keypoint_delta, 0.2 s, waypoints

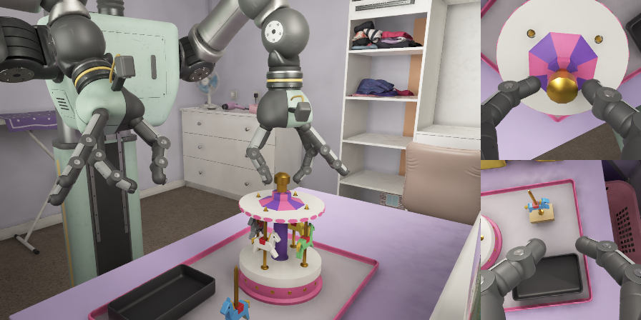R -130 128 446, 48 77 -42, -67 1 -74, 26, tips 0 -23 145, 23 101 131, 0 21 147, -23 101 131. L 74 164 587, 1 100 -1, -99 1 -13, 36, tips 0 28 145, 23 -101 131, 0 -26 146, -23 -102 129. Camera 373, 0 23 97, 100 0 0

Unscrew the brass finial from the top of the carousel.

R500500500497500497503500504t500499500i500502498m500500500r500502498 L501500499507500502493500502t500497500i500497497m500504500r500500500
